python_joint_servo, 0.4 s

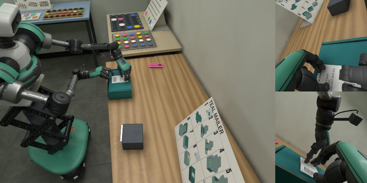R joints 69 8 -100 96 -28 -93 100, 527 99 913, 79 -1 -62, 62 0 79, 27, tips 15 26 125, 24 68 126, 7 68 126, -10 41 66, -21 39 59. L joints 61 26 -43 75 62 -71 -20, 618 98 895, 0 1 -100, -64 77 1, 32, tips 14 -21 126, 24 -69 126, 6 -69 126, -10 -41 66, -21 -39 60. Torso joints 246. Base. Camera 683 -874 1706, 2 71 -70, 100 -5 -3
right.servo_j([1.202, 0.147, -1.746, 1.676, -0.485, -1.623, 1.740])
right.gripper.move(0.027)
right.move_thumb(0.015, 0.026, 0.125)
right.move_index(0.024, 0.068, 0.126)
right.move_middle(0.007, 0.068, 0.126)
right.move_ring(-0.010, 0.041, 0.066)
right.move_little(-0.021, 0.039, 0.059)
left.servo_j([1.065, 0.445, -0.757, 1.314, 1.080, -1.242, -0.349])
left.gripper.move(0.032)
left.move_thumb(0.014, -0.021, 0.126)
left.move_index(0.024, -0.069, 0.126)
left.move_middle(0.006, -0.069, 0.126)
left.move_ring(-0.010, -0.041, 0.066)
left.move_little(-0.021, -0.039, 0.060)
torso.move(0.246)
base.move(0.000, 0.000, 0.000)

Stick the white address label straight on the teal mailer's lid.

right.servo_j([1.203, 0.144, -1.742, 1.661, -0.482, -1.611, 1.742])
right.move_index(0.024, 0.068, 0.125)
right.move_little(-0.021, 0.040, 0.059)
left.servo_j([1.054, 0.440, -0.766, 1.291, 1.076, -1.234, -0.360])
left.gripper.move(0.024)
left.move_thumb(0.013, -0.031, 0.123)
left.move_index(0.024, -0.073, 0.127)
left.move_middle(0.006, -0.067, 0.127)
base.move(0.000, 0.000, -0.001)
